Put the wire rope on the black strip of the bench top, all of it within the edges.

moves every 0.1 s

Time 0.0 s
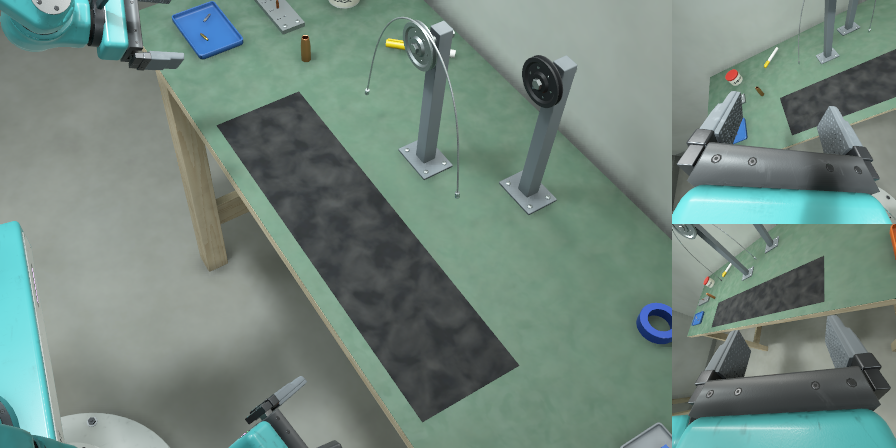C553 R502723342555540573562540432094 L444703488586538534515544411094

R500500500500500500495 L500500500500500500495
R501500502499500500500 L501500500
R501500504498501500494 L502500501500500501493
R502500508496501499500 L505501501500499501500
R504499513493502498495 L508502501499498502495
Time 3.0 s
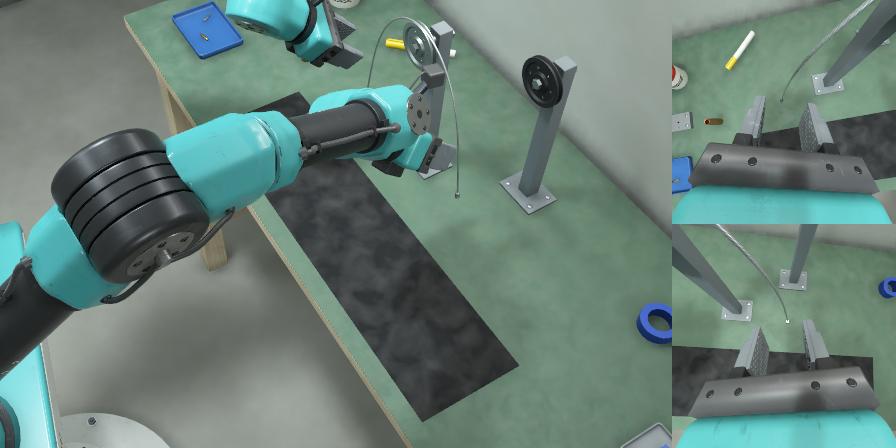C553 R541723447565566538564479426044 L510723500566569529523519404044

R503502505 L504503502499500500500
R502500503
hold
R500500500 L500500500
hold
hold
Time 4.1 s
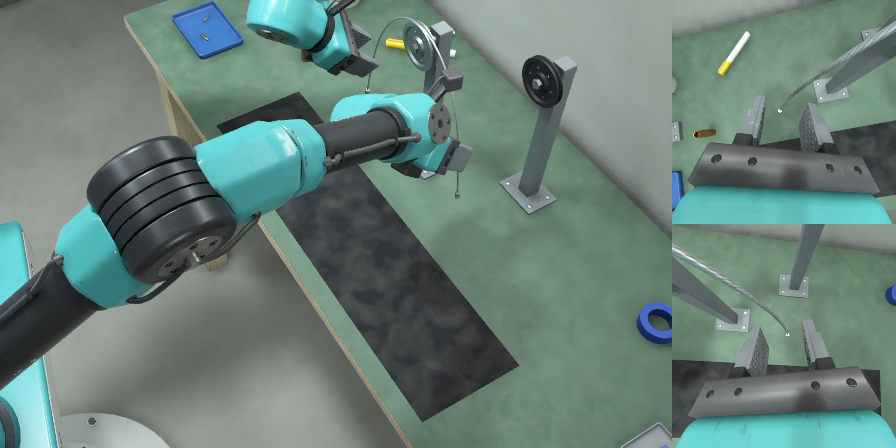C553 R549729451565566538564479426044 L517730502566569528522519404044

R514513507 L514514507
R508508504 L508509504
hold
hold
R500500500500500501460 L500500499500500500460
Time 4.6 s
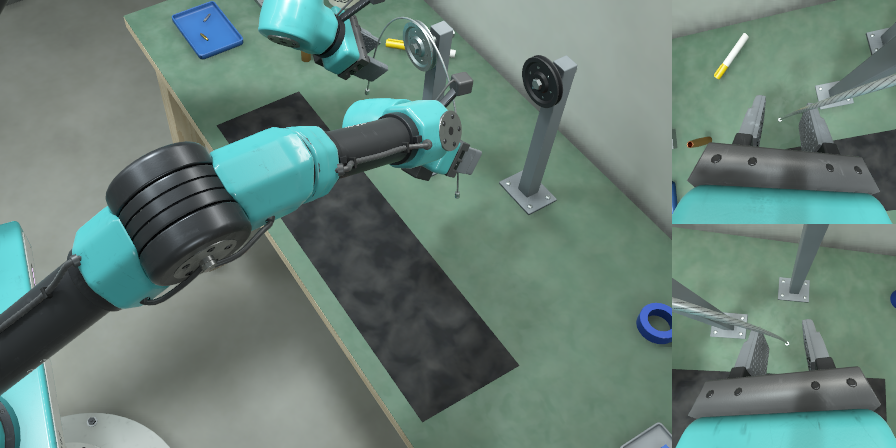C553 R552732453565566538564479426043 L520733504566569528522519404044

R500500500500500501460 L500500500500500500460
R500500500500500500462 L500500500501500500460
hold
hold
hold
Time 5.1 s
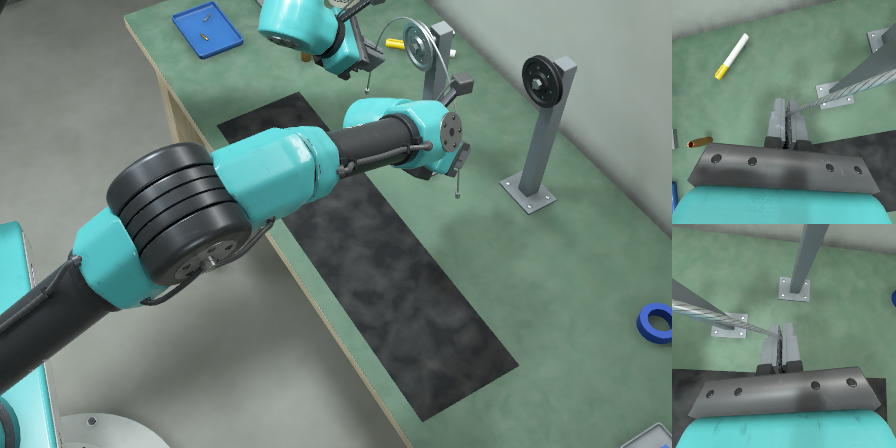C553 R552732453564566538564480426003 L520733504566569529522519404004

hold
hold
R500495500 L500495500
R500490500 L500489500
R500484499499499499500 L499484501
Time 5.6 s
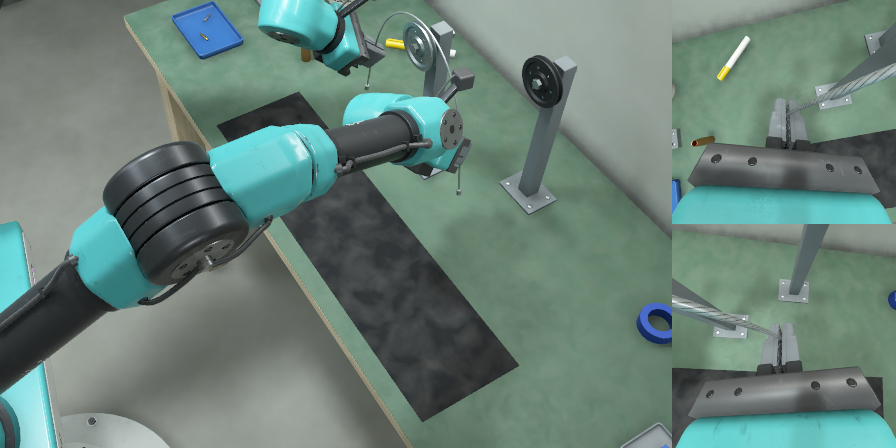C553 R552729453564566538564479426002 L520730504566569529522519404002

R500482497497498499500 L497481502502501501500
R500484491494497497500 L492483504506503504500
R499489486490495495500 L488490505509505506500
R497495481486493495500 L483494505512506507500
R496499477484492495500 L480498504514507509500
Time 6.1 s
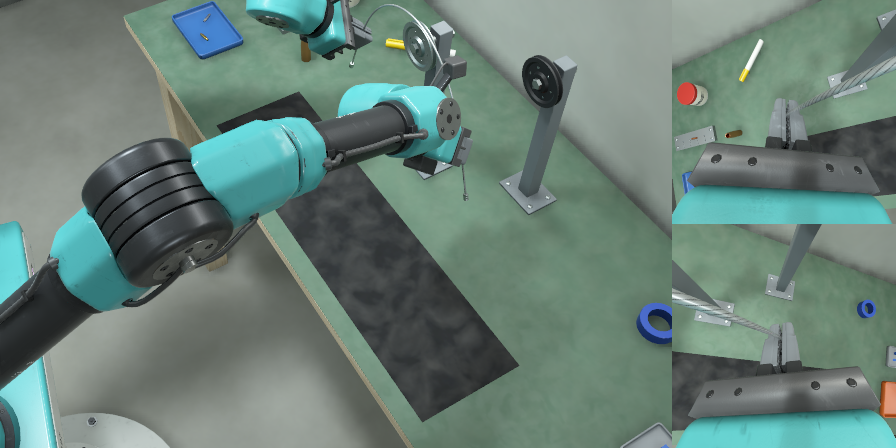C553 R551723446566568532569462438002 L513724506562570535511536407002

R494500474484492494500 L478500501514507510500
R491501473484492495500 L476501498513507510500
R491502471483492496500 L477502495513507511500
R491505470483492496500 L478505493513507511500
R491508471484492496500 L479508491512507511500
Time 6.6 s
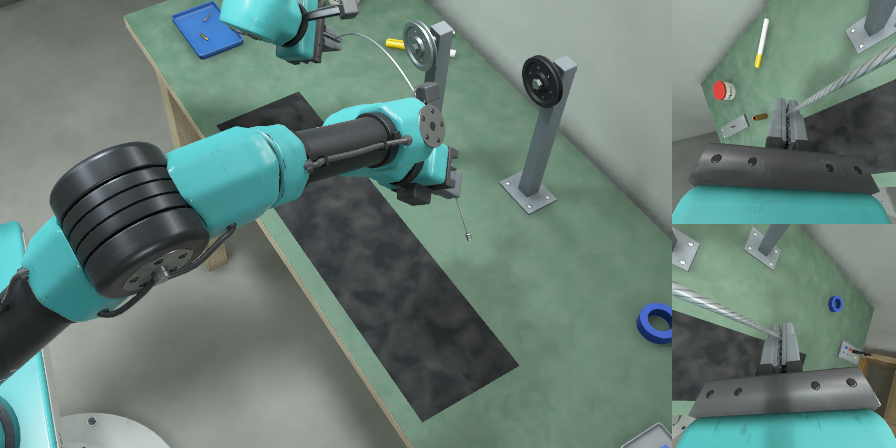C553 R546725430568570521572440466002 L501726504554572544489558420002

R491511471484492497500 L479510490512508512500
R491513472483492498500 L481513489511508512500
R491516471483491499500 L481516487511507513500
R491519472484491499500 L483519486510507513500
R492520473484491499500 L485520486509508513500
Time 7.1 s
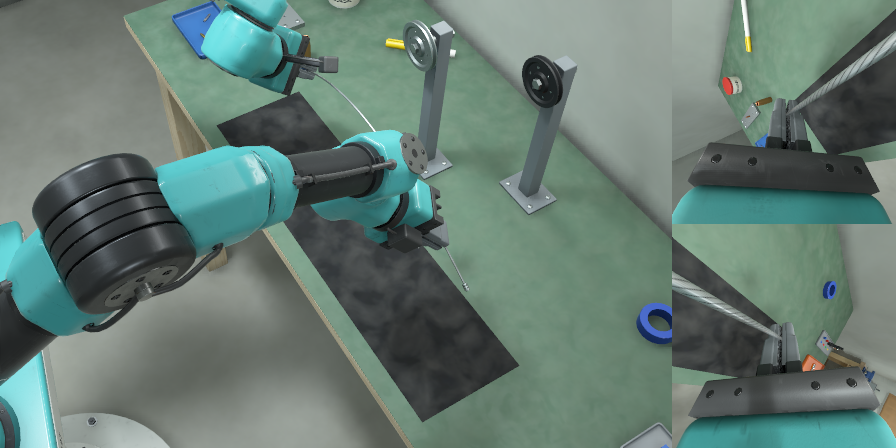C553 R541734414568572510573431498002 L490734497544573552463568436002

R494521477484491500500 L488522488509508513500
R496522479483491500500 L490522488509508514500
R498521483484491501500 L494521490508507514500
R501521485484491501500 L497522492507508514500
R503522488484491502500 L500522493507508514500
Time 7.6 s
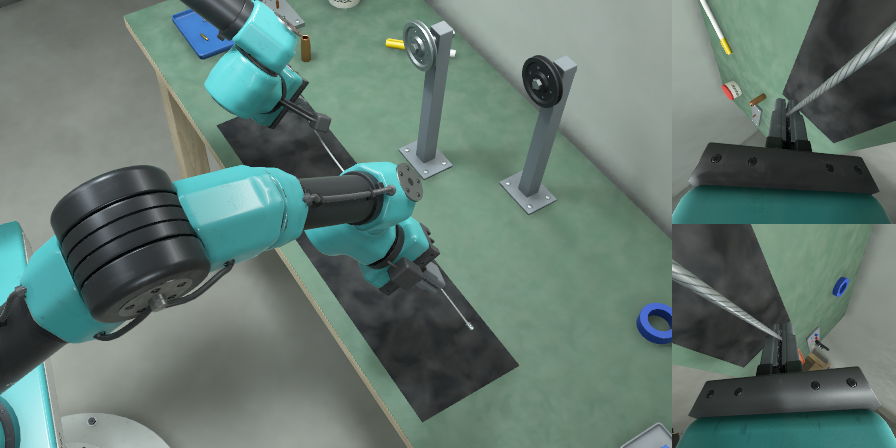C553 R540744404567574500571436529002 L486745492534575557439564453002

R504521491484491502500 L502522494507508514500
R504521493485491502500 L503521495506508515500
R503521495485490503500 L503521496505509515500
R502520497485490504500 L502520497505509514500
R501519499486490504500 L501520498504508514500
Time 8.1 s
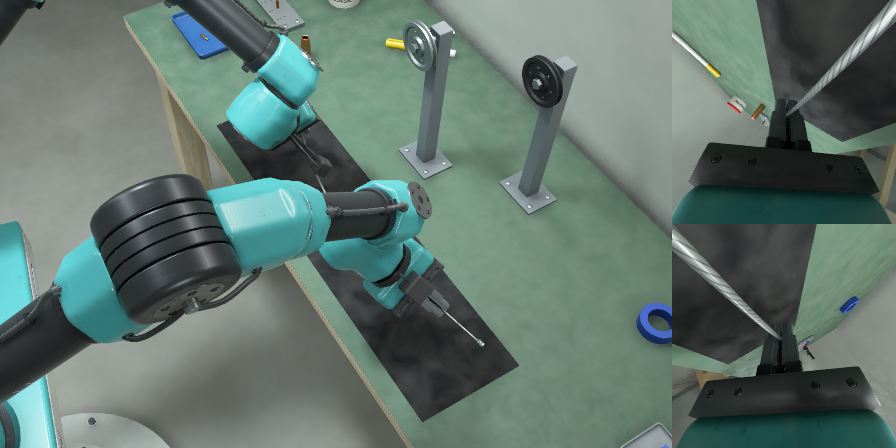C553 R542757401563577489565455561002 L488758489522576561415546474002

R499517501486490504500 L501518498503508515500
R499515501486490504500 L501515498503509515500
R499512502488491504500 L501512498503508512500
R499509502491493504500 L500509499502506509500
R499506501494496502500 L501507499501504506500
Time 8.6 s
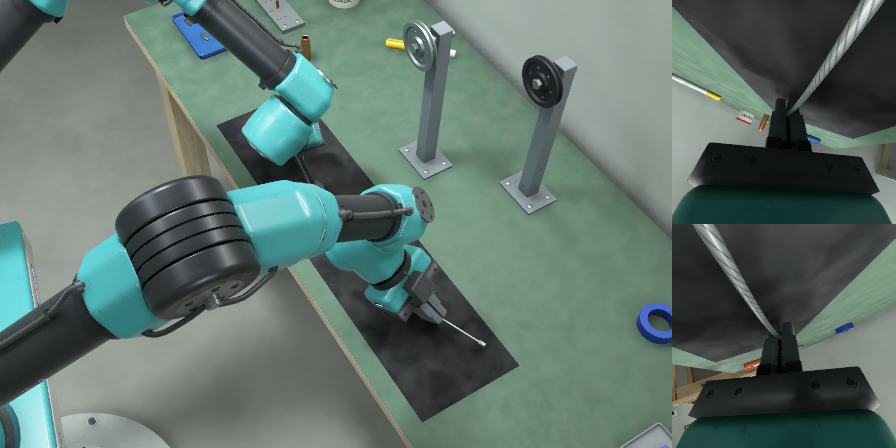C553 R541764402560578482556475579002 L488765488513577562404526488002

R500503500 L501503499500501503500
L500501500500500501500
R500501500500500501500
hold
hold
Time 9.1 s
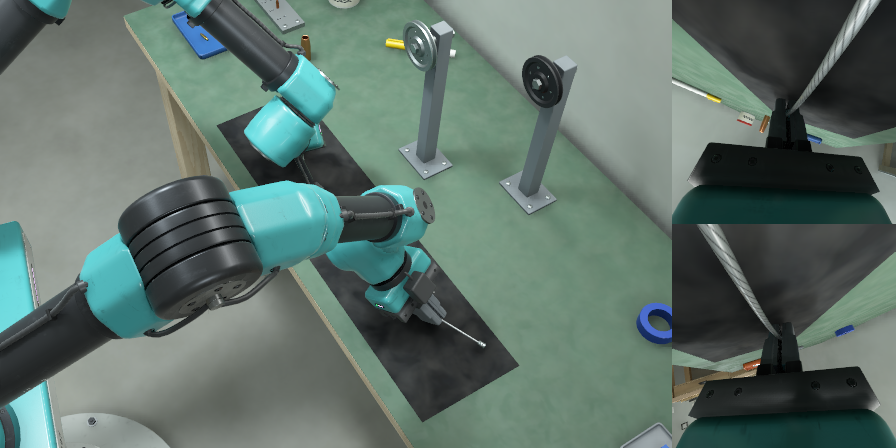C553 R541765402559578482556476579002 L488765488512577562404524489002

hold
R500500500500500500511 L500500499500500500511
hold
L500500500
hold
R498498500500500500504 L500498499500500500504
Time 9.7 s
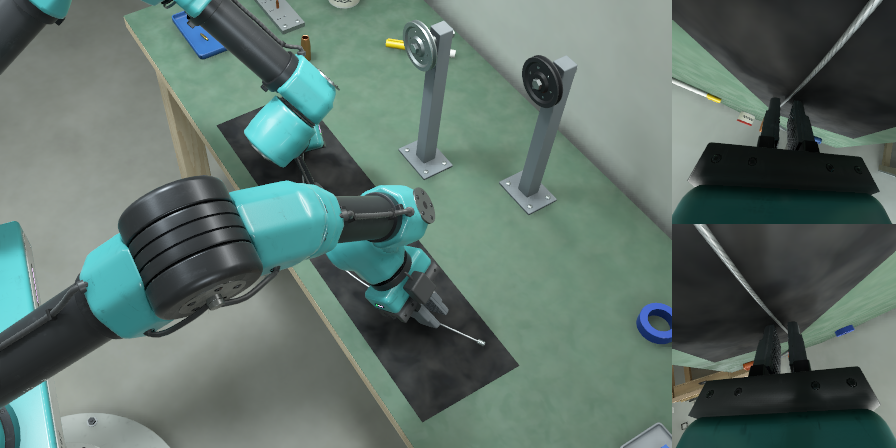C553 R541765402559578482556476579013 L488765488512577562404524489013

R495494501 L499494496
R492488501500500500512 L496488492500500500512
R488480499 L493481489
R484473496500500500517 L490474487500500500517
R481466493 L486467486
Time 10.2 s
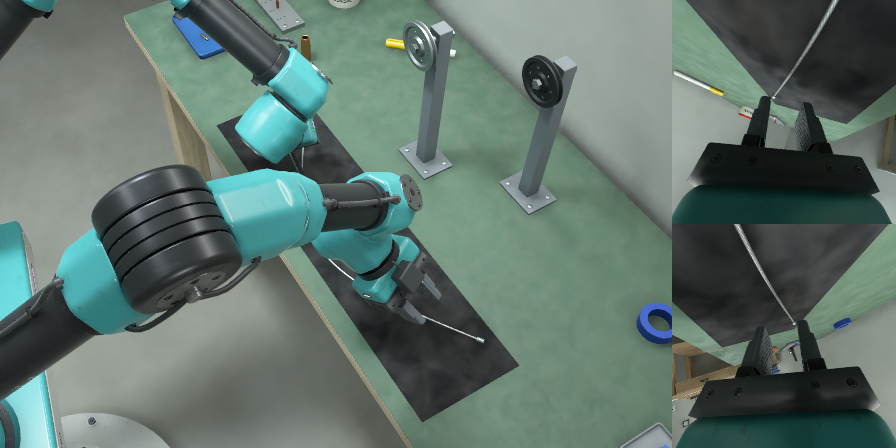C553 R536756401560578482556476580038 L485757484512577562404524489038

R479463491500500500515 L483462486500500500515
R479461489 L480461487
R482464489 L481464489
R486472491 L485472491
R491483494 L491482494
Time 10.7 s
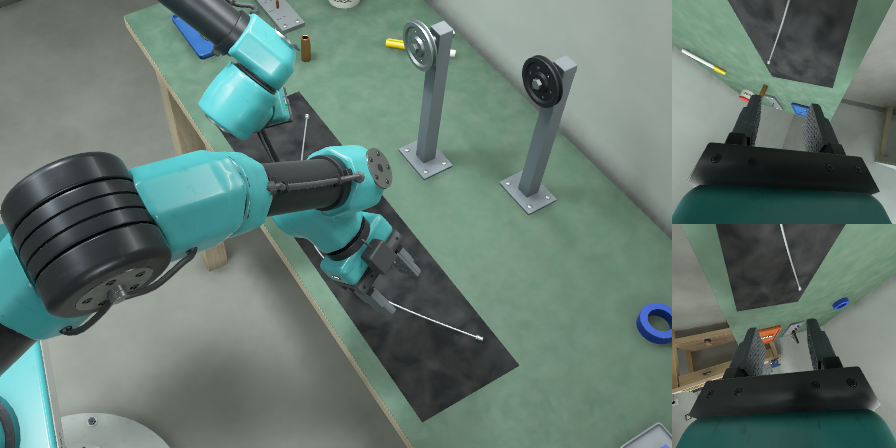C553 R526737396560578482555476580053 L476738477513577562404524489053

R496492497 L496492498
hold
hold
hold
L500500500
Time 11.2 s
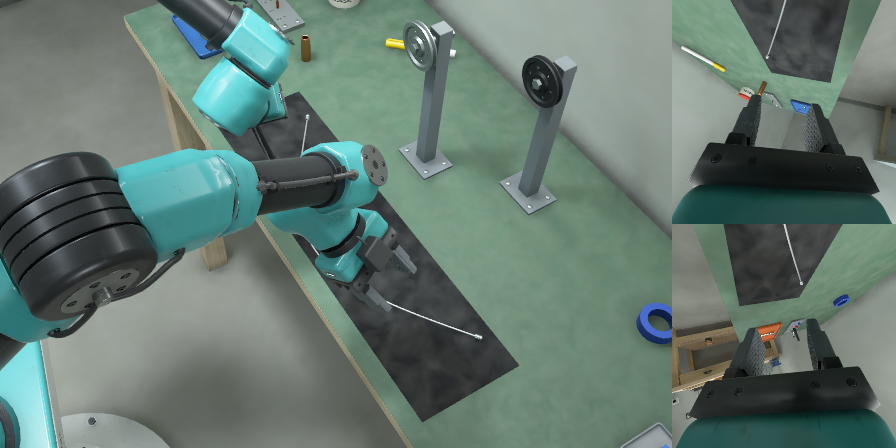C553 R525735395560578482556476580053 L474735476512577562404524489053

hold
hold
hold
hold
hold
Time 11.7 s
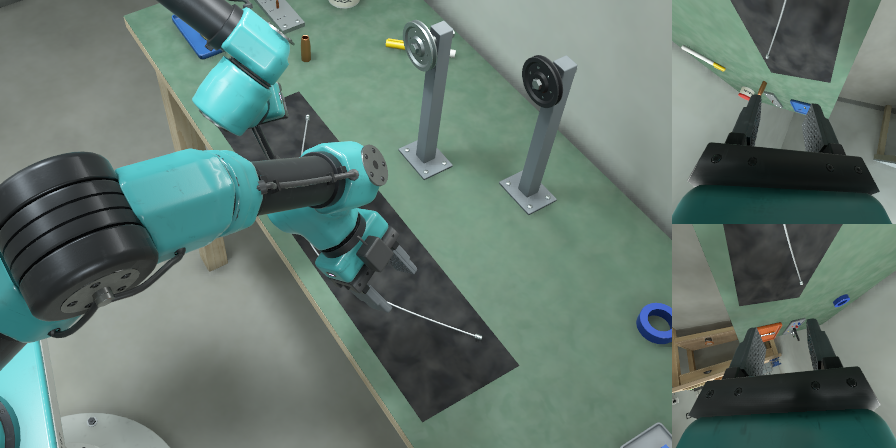C553 R525735395560578482556476580053 L474735476512577562404524489053

hold
hold
hold
hold
hold
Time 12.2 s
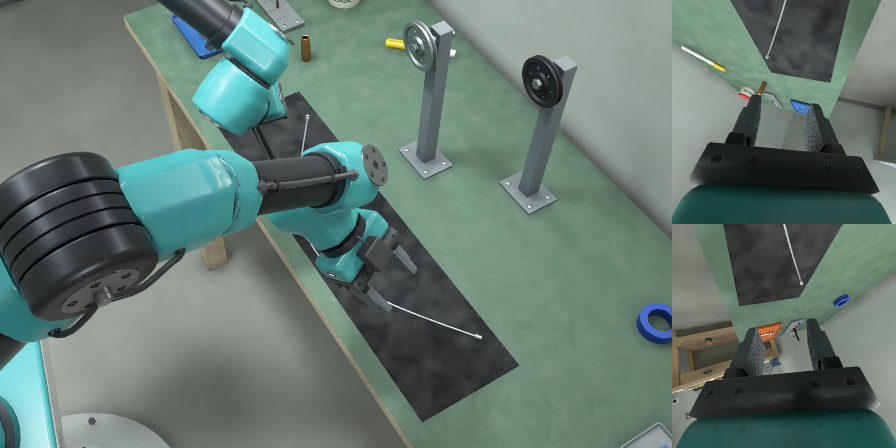C553 R525735395560578482556476580053 L474735476512577562404524489053

done
